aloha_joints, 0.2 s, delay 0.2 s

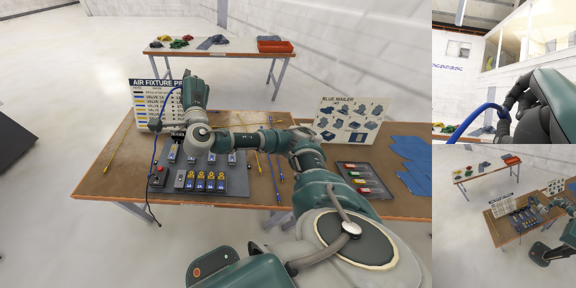R joints 58 43 -66 131 -33 -90 99, 573 -109 1318, 94 4 -33, 32 -43 85, 2, tips 16 34 107, 19 59 108, 6 43 66, -10 40 60, -20 37 57. Torso joints 845. Base. Head -23 50. Camera 123 -35 1561, 59 -24 -77, -39 -92 0
[1.005, 0.751, -1.158, 2.288, -0.568, -1.579, 1.735, 0.02, 0.016, 0.034, 0.107, 0.019, 0.059, 0.108, 0.006, 0.043, 0.066, -0.010, 0.040, 0.060, -0.020, 0.037, 0.057, 0.845, 0.000, 0.000, 0.000, -0.398, 0.880]

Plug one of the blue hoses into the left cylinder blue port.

[1.005, 0.750, -1.158, 2.288, -0.567, -1.580, 1.735, 0.00, 0.021, 0.058, 0.090, 0.024, 0.036, 0.091, 0.006, 0.043, 0.066, -0.010, 0.040, 0.060, -0.019, 0.037, 0.057, 0.845, -0.007, -0.020, 0.000, -0.397, 0.878]
